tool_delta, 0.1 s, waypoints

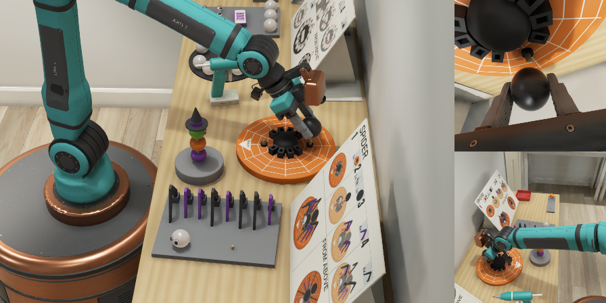R 174 1161 1443, 57 80 -21, 33 1 94, 46. Camera 2042, -2 65 76, 100 3 0

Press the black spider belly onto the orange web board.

R504505506500500500493
